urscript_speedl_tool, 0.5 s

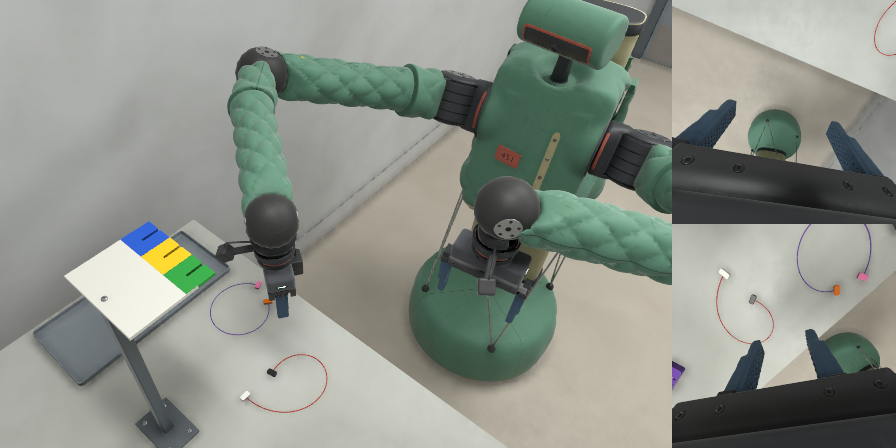R -92 822 601, 0 100 0, -25 0 97, 51. L 245 726 536, 0 100 0, -85 0 53, 110. Camera 983, 1 72 70, 100 -2 0

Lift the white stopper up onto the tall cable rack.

speedl(in_tool([0.078, -0.078, 0.063, 0.00, 0.01, 0.73]), a=5) # right
rq_move(176) # right
speedl(in_tool([0.000, 0.000, 0.000, 0.00, 0.00, 0.00]), a=5) # left
rq_move(0) # left
